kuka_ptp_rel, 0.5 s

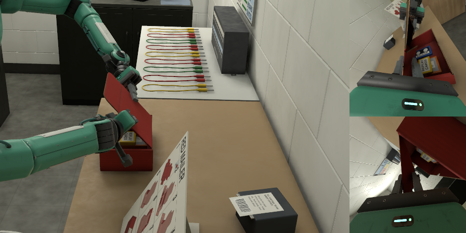R joints 55 54 -81 109 -45 16 -123, 559 -89 139, 30 91 -29, -70 0 -72, 25. L joints 70 53 -100 108 -7 13 24, 556 76 136, 28 -92 -29, -71 1 -70, 23. Torso joints 709. Base. Camera 631 -1336 773, 4 90 -44, 100 -3 4

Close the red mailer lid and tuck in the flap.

R: PTP_REL {A1 -0.60, A2 0.04, A3 0.61, A4 -0.06, A5 0.18, A6 0.34, A7 -0.76}
R: GRIP(8.2)
L: PTP_REL {A1 22.77, A2 4.13, A3 -20.74, A4 3.44, A5 -5.01, A6 0.21, A7 16.94}
L: GRIP(51.0)
SET_base({forward 0.0, left 0.1, turn_left -0.06})
